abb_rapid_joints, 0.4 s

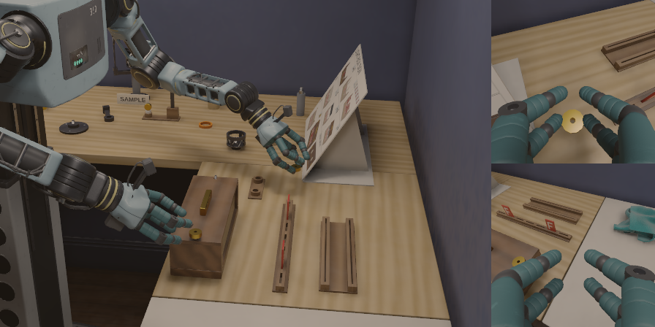R joints 45 100 -77 122 141 -9 22, 452 -320 208, 67 47 -57, 57 -82 0, 23, tips 19 -20 131, 19 20 131, -19 20 132, -19 -19 131. L joints 2 35 -19 102 24 -42 102, 561 246 92, 75 -18 -64, -24 -97 0, 11, tips 18 14 131, 19 -14 131, -19 -19 132, -19 18 133. Torso joints 789. Base. Camera 880 -1380 895, -24 86 -44, 96 28 1
T_ROB_R: MoveAbsJ [44.5,100.4,-77.4,122.1,141.0,-8.6,22.4], vmax, fine, tool0;
T_ROB_R: g_MoveTo 23.2;
T_ROB_R: Set_thumb [18.6,-19.8,130.8];
T_ROB_R: Set_index [18.6,19.7,131.1];
T_ROB_R: Set_middle [-18.6,20.2,131.5];
T_ROB_R: Set_ring [-18.6,-19.4,130.9];
T_ROB_L: MoveAbsJ [2.3,34.8,-18.5,101.7,24.3,-41.9,101.9], vmax, fine, tool0;
T_ROB_L: g_MoveTo 11.4;
T_ROB_L: Set_thumb [18.5,14.0,130.9];
T_ROB_L: Set_index [18.6,-13.6,130.8];
T_ROB_L: Set_middle [-18.6,-19.2,132.5];
T_ROB_L: Set_ring [-18.6,18.5,132.6];
Set_torso [789.2];
Set_base [0.0,0.0,0.0];

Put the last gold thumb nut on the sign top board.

T_ROB_R: MoveAbsJ [44.6,100.5,-77.4,122.2,141.0,-8.5,22.3], vmax, fine, tool0;
T_ROB_R: g_MoveTo 23.0;
T_ROB_R: Set_thumb [18.6,-19.0,130.4];
T_ROB_R: Set_index [18.6,20.0,131.2];
T_ROB_R: Set_middle [-18.6,20.7,131.6];
T_ROB_R: Set_ring [-18.6,-19.8,131.0];
T_ROB_L: MoveAbsJ [0.0,41.3,-17.4,119.0,29.7,-53.0,102.9], vmax, fine, tool0;
T_ROB_L: g_MoveTo 12.0;
T_ROB_L: Set_thumb [18.5,14.0,130.7];
T_ROB_L: Set_index [18.6,-14.3,130.5];
T_ROB_L: Set_middle [-18.6,-1.5,126.4];
T_ROB_L: Set_ring [-18.6,1.9,126.5];
Set_base [-0.1,0.0,0.0];
